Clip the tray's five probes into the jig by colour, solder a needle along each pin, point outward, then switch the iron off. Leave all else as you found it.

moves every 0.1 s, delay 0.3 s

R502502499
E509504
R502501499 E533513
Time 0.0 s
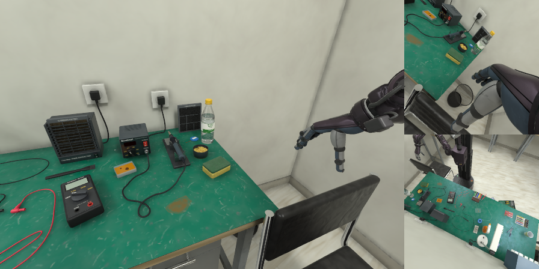C528 R567556340500600500453500589081t513490603i518589604m503590605r489590602l476588586e597508254 E473527

E567526
E600538
E623547
E632550
E625548
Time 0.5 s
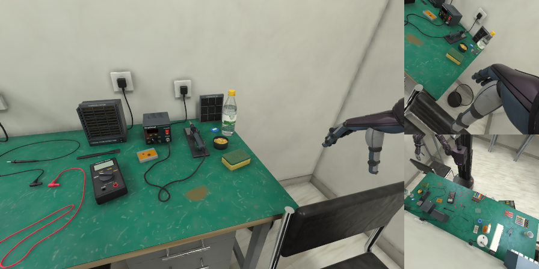C532 R584555328499600500469500595081t513490603i518589604m503590605r489590602l476588586e599506238 E483531

E602539
E567526
hold
hold
hold
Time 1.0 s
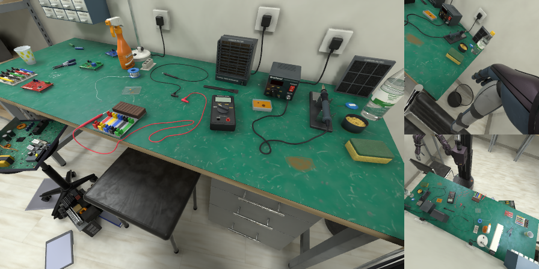C547 R626551256499600500535500594081t513490603i518589604m503590605r489590602l476588586e582501177 E521546

hold
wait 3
R502501498501500500500
R504500502505498500500
R509499508510496499500e511502508
R515497514516495497500e516508507
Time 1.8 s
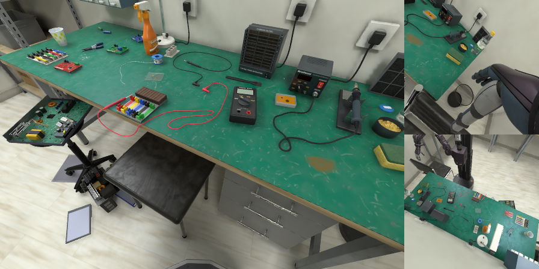C548 R627550250499600500539500592081t513490603i518589604m503590605r489590602l476588586e579501173 E524547

R521495520522495495500e522516505
R527493524527495493500e527525504
R533491527531497491500e532532507
R539491529532500490500e535539511
R543492530532504489500e536542517
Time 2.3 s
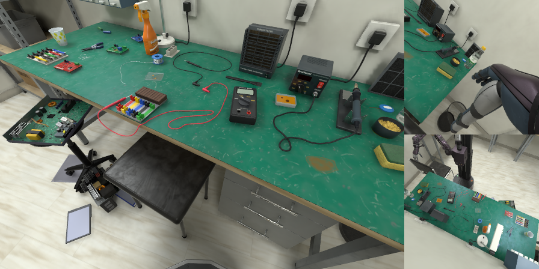C548 R635548261504595531530470590081t513490603i518589604m503590605r489590602l476588586e588513170 E524547

R546497530530509489500e536544525
R547503531527514491500e535546532
R545512533521517494500
R539520538514519496500
R531525543508519498500
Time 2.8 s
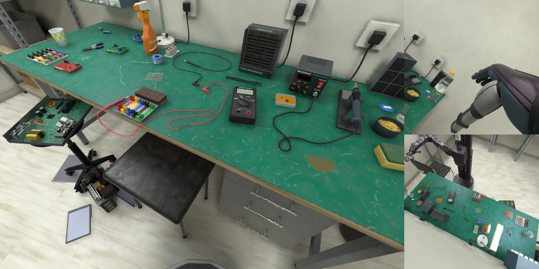C548 R654543278521568570526427563081t513490603i518589604m503590605r489590602l476588586e600532173 E524547

R522529545503517501500
R511533547498514502500
R499529550493511503500
R491524548490508503500
R486520541490504503500
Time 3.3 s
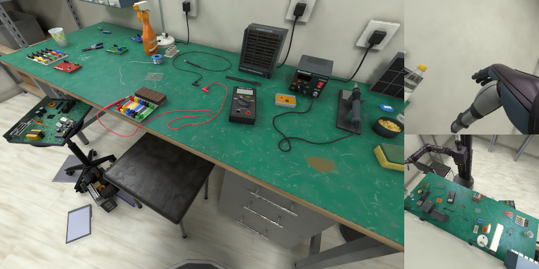C548 R672553303546555570540417539081t513490603i518589604m503590605r489590602l476588586e614557199 E524547

R486516532491502502500
R488512524492501502500
R491508514494501501500
R496505505
R499502500
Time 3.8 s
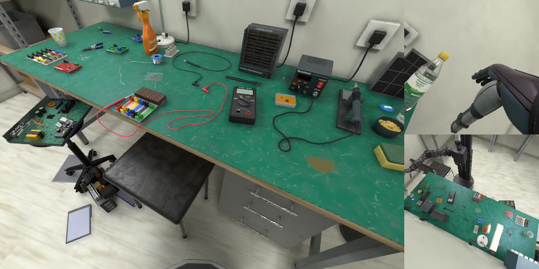C548 R667562323548568556547427549081t513490603i518589604m503590605r489590602l476588586e616562219 E524547

hold
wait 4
R501502496
R501503495
hold
hold
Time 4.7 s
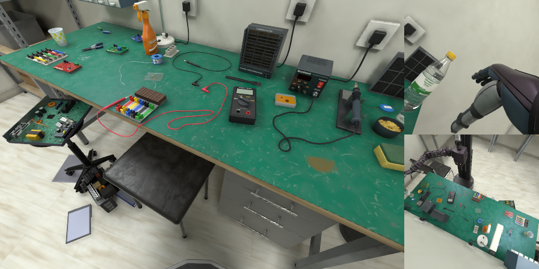C548 R666563325548569554547428551081t513490603i518589604m503590605r489590602l476588586e615562221 E524547

hold
B500500502
B501502511
B502505526
B503507542
B504509555
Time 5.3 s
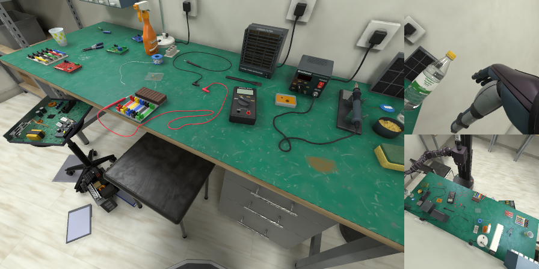C548 R666563325548569554547428550081t513490603i518589604m503590605r489590602l476588586e615562221 E524547

B504511564
B504512569
B504511568
B504510564
B503509556
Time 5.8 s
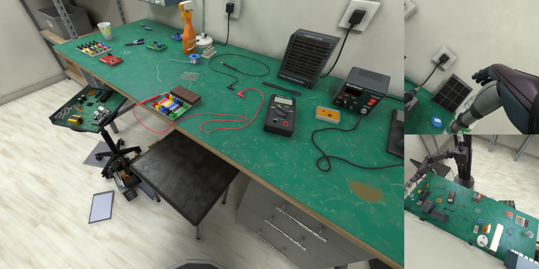C548 R665564325548569554547428551081t513490603i518589604m503590605r489590602l476588586e616562217 E524547

B503508544
B502505529
B501502513
hold
hold
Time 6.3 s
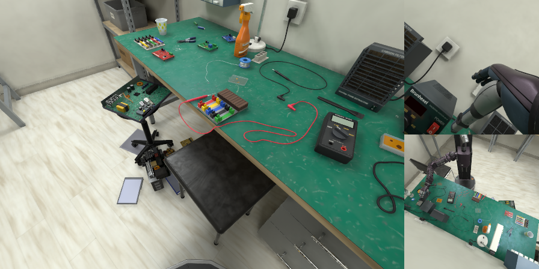C548 R666563324548569553547428551081t513490603i518589604m503590605r489590602l476588586e616562220 E524547

hold
hold
hold
hold
hold
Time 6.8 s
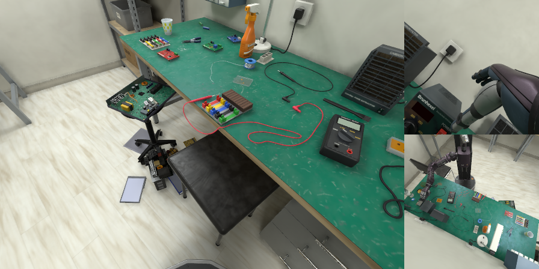C548 R666564325548569554547428551081t513490603i518589604m503590605r489590602l476588586e615562220 E524547

hold
R499501498 E493497
E471486
R500501498 E439470
E407455
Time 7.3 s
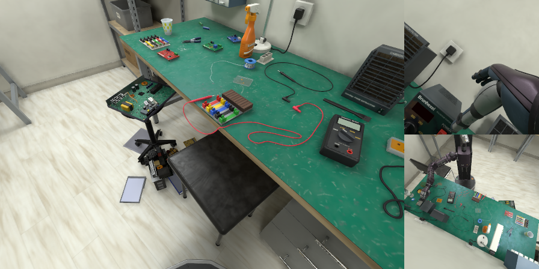C548 R665563325548569554547428551081t513490603i518589604m503590605r489590602l476588586e616562221 E524547

E386445
E382443
E397450
E428465
hold
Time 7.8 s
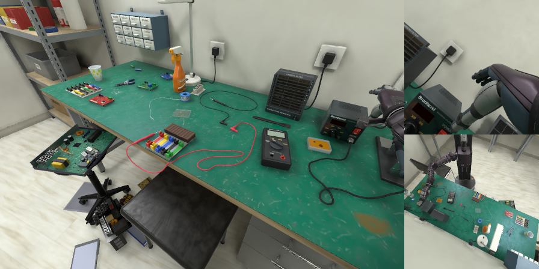C537 R616567380523569568524428565081t513490603i518589604m503590605r489590602l476588586e611565265 E501536

hold
hold
hold
hold
hold
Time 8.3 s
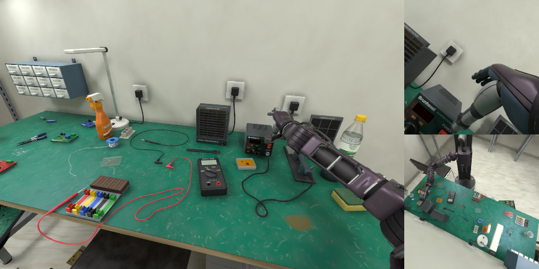C528 R564570408501569572502428569081t513490603i518589604m503590605r489590602l476588586e596568297 E483527

R502503498t500501500i500499500m500499500r500499500l500499500
R503509497499500500500t500512501i500488501m500488500r500488500l500491504
R504517495497499500500t500511501i500486501
R505526493495499500500t500514501i500487501m500488500r500489500l500493504
R506530491495499500500t500512500i500489500m500488500r500489500l501487503
R505527492496500499500t500512500i500490500m500488500r500488500l501489502
R504520494497500500500t500506500i500498500m500499500r500493500l500494501
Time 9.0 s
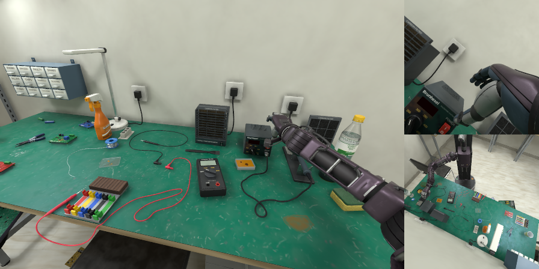C528 R565575407501572569501431572063t513501605i518575606m503578605r490578602l476580590e597569296 E483527

R502512496498500500500t501521497i500490499m500495499r500495500l500497500
Rt500505499i500496499m500498499
R502502498t501520495i500486497m500490498
Rt500492501i500503500m500498500
Rm500500501
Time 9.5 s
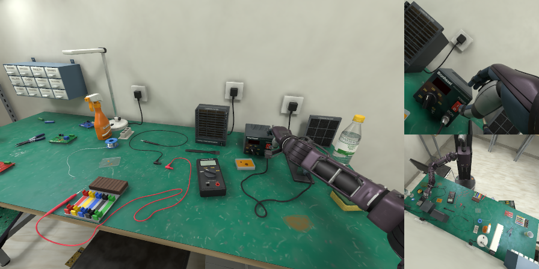C528 R566584404501575566501434575031t513522603i518562605m503567605r490567602l477568592e598571294 E483527

R503503504t499487502
R504505512
R505508519500501501500
R506510521
R505512516
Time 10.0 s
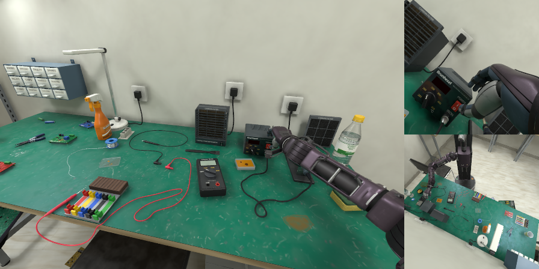C528 R567584407501575566501434575039t513514604i518565605m503565605r490566602l477568592e596571296 E483527

R503514508
R502512503
R502510501
R503508503
R504507506m500497500
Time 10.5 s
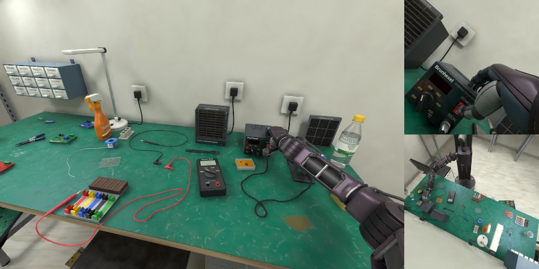C528 R568588414501575567502433575041t512513604i518566605m503568605r490566602l477568592e591574301 E483527

R504506507m500496500
R504504507i500499501
R503504507m500495500
R504503507t500507500i500498500m500499500r500496500l500496500
R504504506t500513499i500497499m500501500
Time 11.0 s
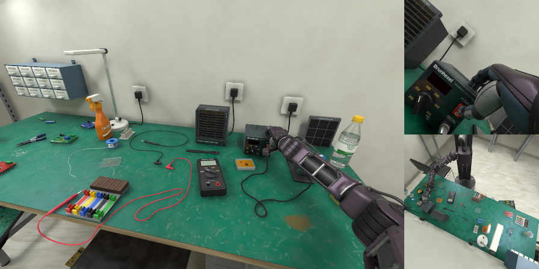C528 R569588417501575567501433575043t513511604i518566605m503567605r490566602l477568592e589573303 E483527

hold
R503505503t500513499m500500499
Rm500499500
hold
R502505502t499512499
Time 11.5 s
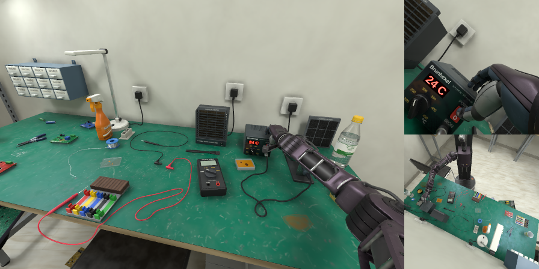C528 R570588419501576565502435576044t514509604i518563605m503566605r490562602l477564592e587572306 E483527

R501502496t499506500i500504501m500504500r500505500l500505500
R499498489t499495501i500513501m500512501r500514501l500511499
R498492481t499486500i500518500m500516500r500519500l500518497
R496484474t500484500m500513500r500516499l500513497
R494478469t500490499
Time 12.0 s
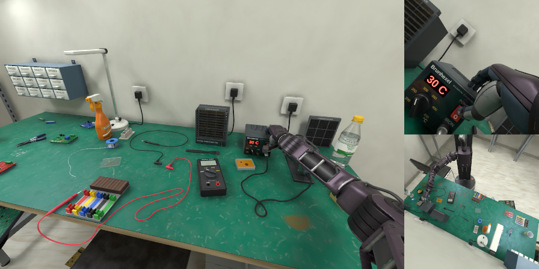C528 R569588418501576565502435576043t513511604i518566605m503568605r490565602l477566592e588572304 E483527

R493476469500500500500l500503499e508490494
R496480475i500501500
R499486483
R500495491
hold
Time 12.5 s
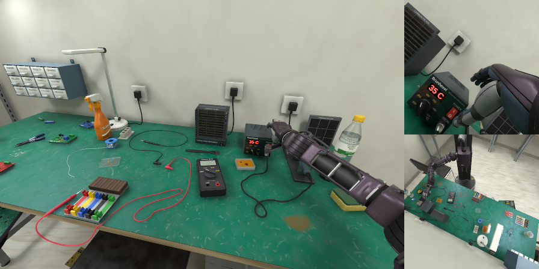C528 R566577404502575566502434575075t512496604i518583605m503583605r489583602l477581589e598568294 E483527

R502502499
hold
hold
hold
Rt500499500i498502500m500488498r500494500l500499500
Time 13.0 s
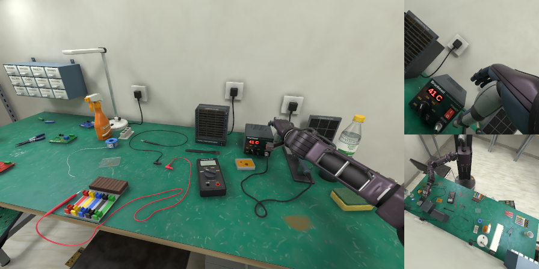C528 R565575401501575566502434575075t512495604i518583605m503583605r489583602l477582589e599567293 E483527

Rt500497500i497504500m500466486r500472495l501484504
Rt500495499i496505499m501459470r501455476l505460495
Rt500495499m502468462r502459457l506453472
Ri498502499m502486471l503469458
Rr501495480l500492467
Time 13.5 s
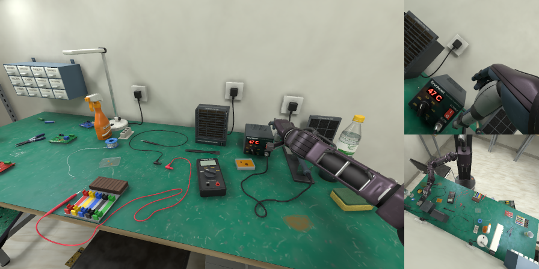C528 R565575401501575566502434575064t512492604i515587605m504551592r490555596l479563594e600567293 E483527

Rl500502485
Rr500500498l500501496
R502497498t500512501i499488501r500500496l500500498
R503488497
R504475495t500514501i500487501
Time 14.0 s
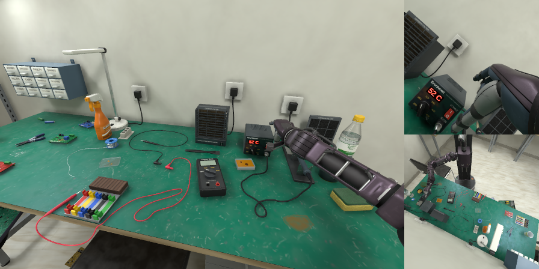C528 R565575401501575566502434575061t512489603i513588604m505537563r492533559l482533552e600567293 E483527

R504463494t500512500i500490500
R504457493t500513500i500489500
R504456493t500512500i500490500
R504462494t500510500i500488500
R504472495t500509500i500487500
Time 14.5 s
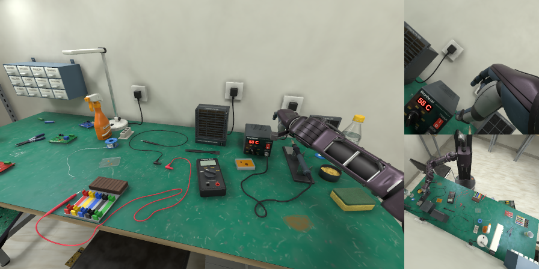C528 R566561400502575566502434575032t512509605i512569606m505537563r491533555l482533550e600563293 E483527

R504484497t500509500i500493500
R503494498t500504500i500497499
Rt500504499i501492498m500500499r500501499l501500499
Rt500504500i500497500r500501500l501500500
Rt500502500i500498500
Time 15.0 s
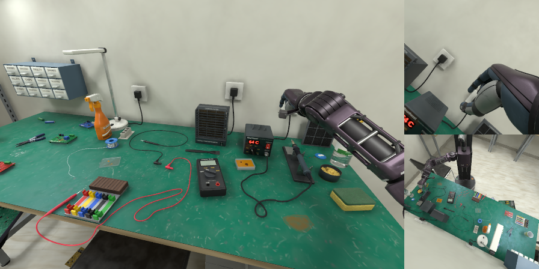C528 R567548398501575566502434575011t512522605i512555606m506537563r491533555l482533550e599559294 E483527

Rt501507499i501495499m500500499r500500499l500500499
Rt500501500i500498500m500500501r500499500l500500499
R502499500501500500500t500501500i500502500l500500501
R501493501502501500500i499504501r500500501l500500501
R500485503505501500500
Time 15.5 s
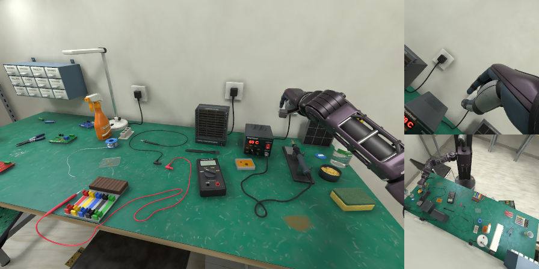C528 R567548398501575566502434575003t513527604i513549605m506537562r492534555l482533550e599559294 E483527

R499476504507502500500
R499468505509503500500
R499461505511504501500e473499527
R500455504513505501500e469501529
R503452503513506502500e465500530
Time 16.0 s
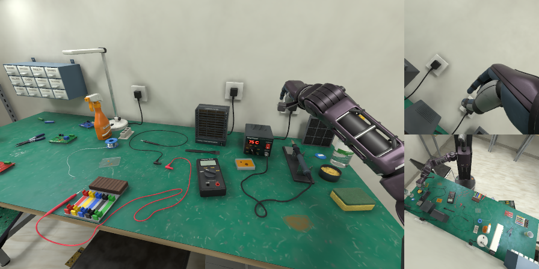C528 R566538400504569572503428569005t513527604i513552606m506537563r492534556l482533550e596558297 E483527

R506450502513508504500e462498529
R509450500514509506500e459495530
R512454499513511507500e455496529
R516462498510512509500e451494529
R518472499507513511500e445495528
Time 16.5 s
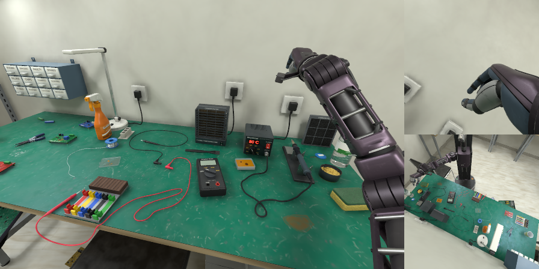C528 R567512402510552585514415550005t513527604i513552606m506537563r492534556l482533550e585557306 E483527

R519485501503513513500e442494525
R516500504499513514500e441492522
R511514507494512515500e441492516
R505525508490510515500e439489513
R501531506488509514500e443488509
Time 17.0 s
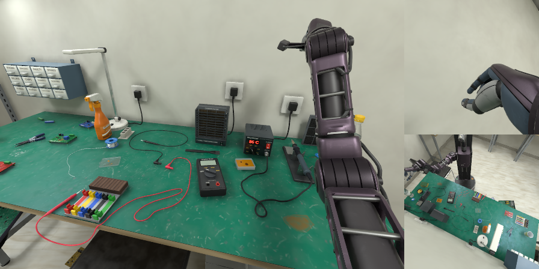C528 R575499403518546587538415537005t513527604i513552606m506537563r492534556l482533550e570555315 E483527

R503528499488508513500e448485504
R514518488491508512500e458481501
R532507476495509512500e468477498
R553501462498512513500e480472497
R569504450498515515500e490472495
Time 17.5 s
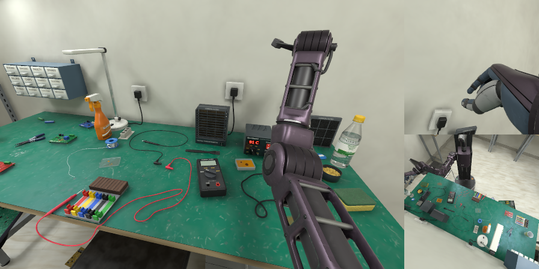C528 R579512404517566574564436542005t513527604i513552606m506537563r492534556l482533550e543550320 E483527

R576517444497516517500e495473494
R573534442495515519500e496474493
R559548446492514520500e494475492
R543556451490512521500e493475491
R526559458489510520500e490472489
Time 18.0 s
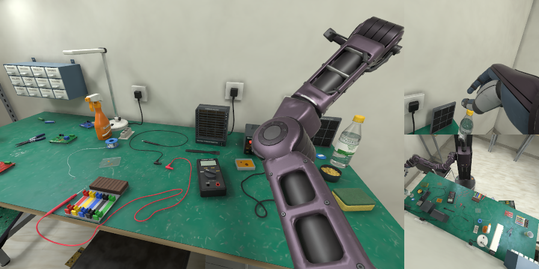C528 R606517385514572568585456529005t513527604i513552606m506537563r492534556l482533550e539539318 E483527

R510555466488507518500e487470486
R495547475487504515500e485469484
R485536484487501511500e484471482
R477527491488497507500e483472481
R473518497490493503500e483475480
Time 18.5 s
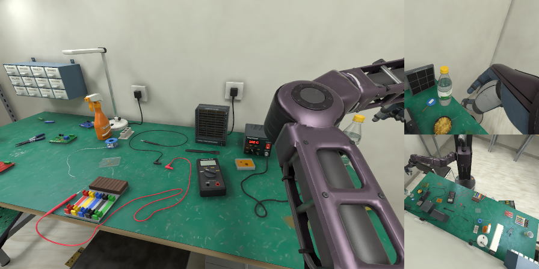C528 R619544364497585553598491520005t513527604i513552606m506537563r492534556l482533550e540523312 E483527

R470510501492490500500e483477480
R468504504493489498500e483481481
R468499505495488496500e482484482
R469495506497487495500e483487484
R472492506498487495500e483490487
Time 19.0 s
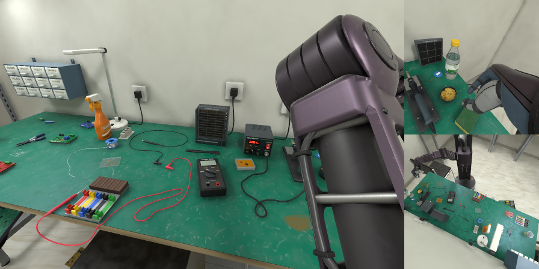C528 R603555362486593535595502531005t513527604i513552606m506537563r492534556l482533550e537503297 E483527

R475491506499488495500e483493490
R478492505500490496500e484496492
R482493504501491497500e484499494
R487493503501493497500e484501498
R492495501501495498500
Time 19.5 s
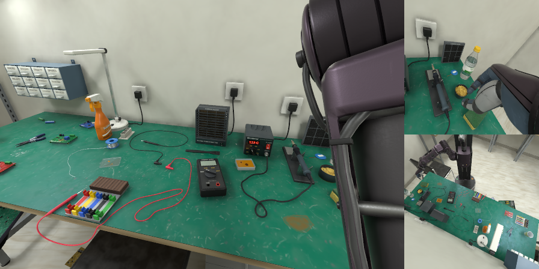C528 R589551365488595529587495549005t513527604i513552606m506537563r492534556l482533550e536495289 E483527

R497498500501498499500
hold
hold
hold
hold
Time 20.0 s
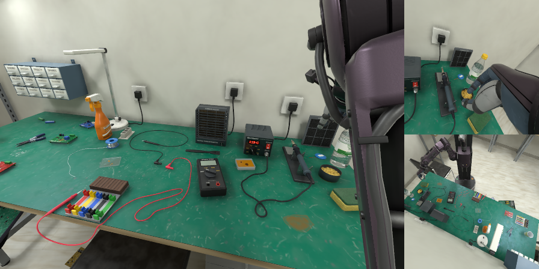C528 R583548367489595530582491557005t513527604i513552606m506537563r492534556l482533550e536492284 E483527

hold
R503500498
hold
hold
hold
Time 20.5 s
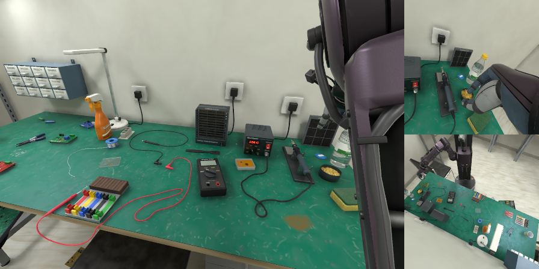C528 R583548367489595530582491557005t513527604i513552606m506537563r492534556l482533550e536492284 E483527

B501502503
B502509512
B505519524
B508530535
B511540546
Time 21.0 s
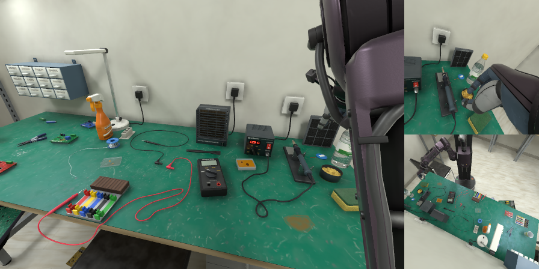C528 R583548367489595530582492557005t513527604i513552606m506537563r492534556l482533550e535492284 E483527

B513548556
B513553565
B510556572
B511559577
B512560577
